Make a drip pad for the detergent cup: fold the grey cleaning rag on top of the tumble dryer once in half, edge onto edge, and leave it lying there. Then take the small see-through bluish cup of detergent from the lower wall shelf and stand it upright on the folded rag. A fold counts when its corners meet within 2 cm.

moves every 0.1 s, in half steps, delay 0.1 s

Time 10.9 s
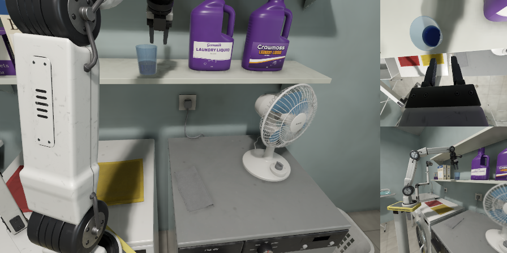C530 R475525428489590543599506515029

hold
hold
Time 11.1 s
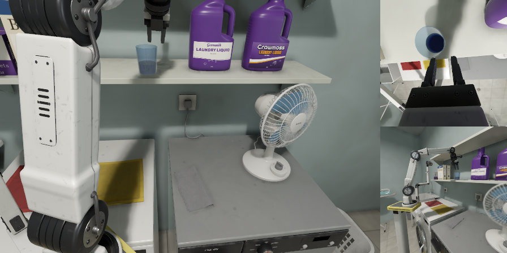C530 R473525430488588546599506514029

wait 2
R495506517
R491514535
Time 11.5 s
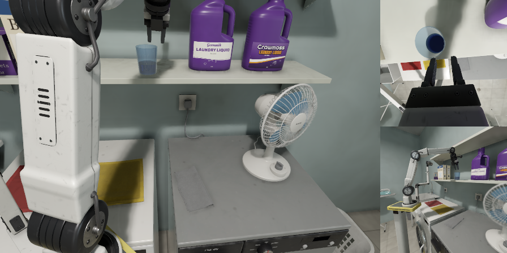C530 R473525430488588546599506514029

R489522542
R492526539
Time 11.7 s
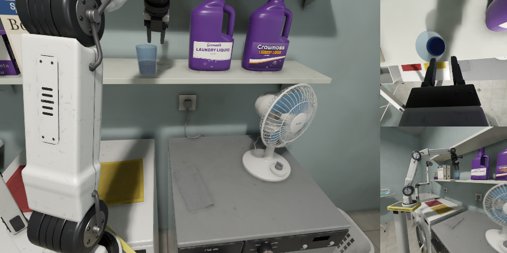C530 R472526434488588546599506514029

R495532529
R497536520
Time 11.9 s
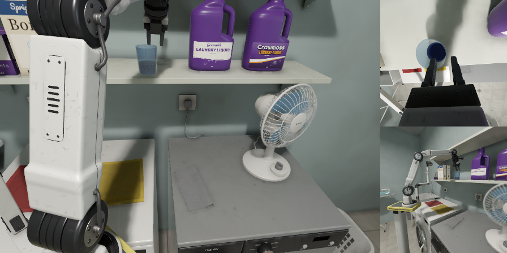C530 R471529438488588546599506514029

R498536513
R498530511
